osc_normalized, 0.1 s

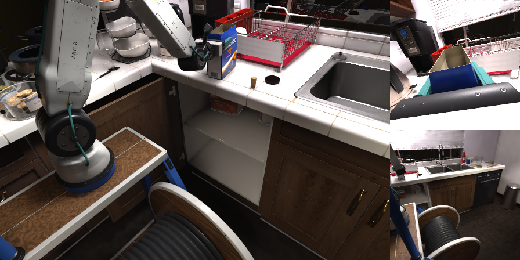R 200 -700 1075, 18 -98 1, -98 -18 0, 73. Camera -404 108 1410, 55 -56 -63, -75 -66 -7

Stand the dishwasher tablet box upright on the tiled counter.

[0.000, -0.001, -0.005, 0.016, 0.006, 0.000, -1.00]
